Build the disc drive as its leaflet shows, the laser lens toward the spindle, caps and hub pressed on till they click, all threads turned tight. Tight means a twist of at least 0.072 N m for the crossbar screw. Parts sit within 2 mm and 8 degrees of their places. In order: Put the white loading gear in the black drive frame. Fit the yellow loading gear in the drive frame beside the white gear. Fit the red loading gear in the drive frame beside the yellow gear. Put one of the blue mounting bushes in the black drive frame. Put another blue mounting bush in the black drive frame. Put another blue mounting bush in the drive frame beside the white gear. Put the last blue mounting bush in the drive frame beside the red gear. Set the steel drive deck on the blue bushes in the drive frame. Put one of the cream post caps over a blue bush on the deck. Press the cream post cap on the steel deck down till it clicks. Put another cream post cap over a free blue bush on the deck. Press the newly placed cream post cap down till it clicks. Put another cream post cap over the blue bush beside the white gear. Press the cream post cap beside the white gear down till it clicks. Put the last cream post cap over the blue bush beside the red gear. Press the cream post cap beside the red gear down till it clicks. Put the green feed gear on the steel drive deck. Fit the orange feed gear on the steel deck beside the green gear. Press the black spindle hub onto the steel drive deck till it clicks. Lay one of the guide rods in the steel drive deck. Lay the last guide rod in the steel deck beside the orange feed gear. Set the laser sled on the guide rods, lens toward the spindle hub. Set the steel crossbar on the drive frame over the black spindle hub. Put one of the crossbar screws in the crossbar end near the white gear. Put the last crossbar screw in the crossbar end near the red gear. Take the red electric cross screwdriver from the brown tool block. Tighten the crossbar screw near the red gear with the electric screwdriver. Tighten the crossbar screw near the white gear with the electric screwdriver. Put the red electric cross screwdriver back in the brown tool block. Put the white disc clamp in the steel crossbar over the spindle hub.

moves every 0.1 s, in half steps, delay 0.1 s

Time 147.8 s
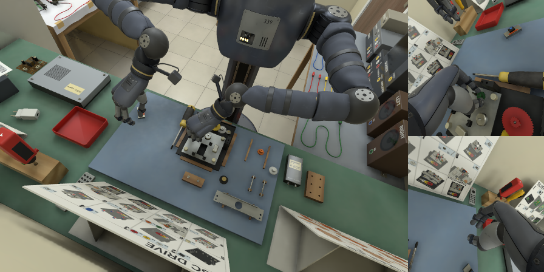C557 R461637350501600500429501430020t515530624i524564625m506565625r490540566l479539560e428580430 L508665355495600502592504539005t514470625i516443626m506456565r490458557l478459552e609600342

Li499486499m500499504r500501504l501502506
Lt501505500m500500504
Lm500499504
Lm500500502r500500502l500500502
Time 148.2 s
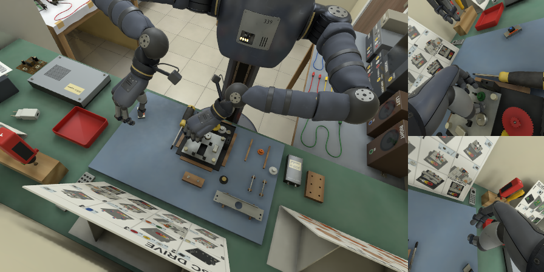C557 R461637350501600500429501430020t515530624i524564625m506565625r490540566l479539560e428580430 L508665355495600502592504539022t515479624i515429625m506456569r490459561l479461557e609600342

L500498500t500499500m500500502l500500502
L500496500m500500502r500500502
L500488500m500500502r500500502
L502478502m500500502r500500502
L506462501500496500500r500500502
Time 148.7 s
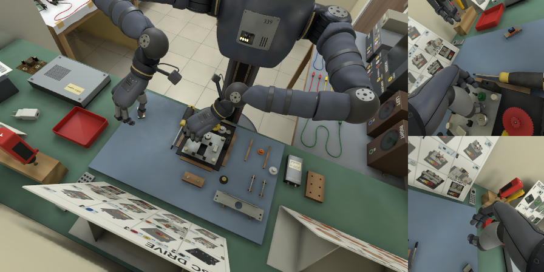C557 R461637350501600500429501430020t515530624i524564625m506565625r490540566l479539560e428580430 L508664355495600502592504538021t515478624i515428625m506456572r490459564l478461559e609599342

L518450497500492500500
L549454493500488500500m500501501e547464501
Re500500500 L581468489500482498500
L597482487499478496500
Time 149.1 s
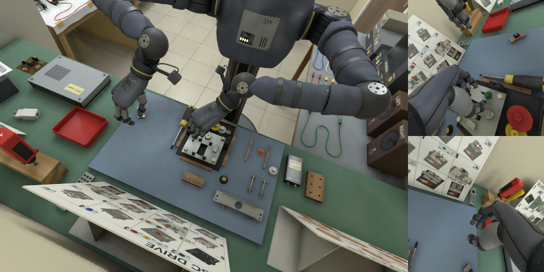C557 R461637350501600500429501430020t515530624i524564625m506565625r490540566l479539560e428581431 L513655354494600501590505544021t515478624i515428625m506456573r490459566l478461559e615593342

L601492487500478498500
L603504486502478498500
L601500485501478496500
L601500487499478496500
